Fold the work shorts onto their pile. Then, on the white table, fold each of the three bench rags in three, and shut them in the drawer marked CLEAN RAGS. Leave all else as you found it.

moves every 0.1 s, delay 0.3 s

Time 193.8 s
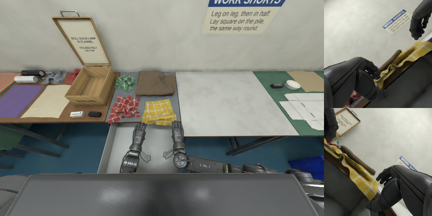C556 R517653318497565576498424565053t513507604i517572605m503572605r489573602l477574592e586615249 L473653315513562578490579439040t513487605i518435605m503434605r490434602l477432592e453615201 E500556

R500503506499502499500e494503499 L503501503500499500500e505501504
R500503506e495503499 L503501504e504501504
R499504505e495503498 L503501505500499500500e503502505
R499505505e495503499 L503500505
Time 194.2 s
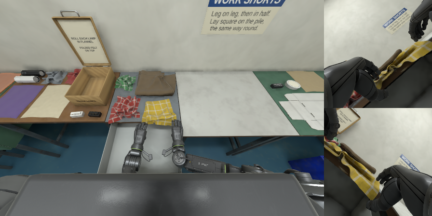C556 R517654320499566575499425566053t513507604i517572605m503572605r489573602l477574592e584616248 L474653316512562578491579439040t513487605i518435605m503434605r490434602l477432592e454616202 E500556

R500506505e496502499 L502500505
R500506504e496502499 L502500505
R500506504 L502500505
R500506503 L502500505
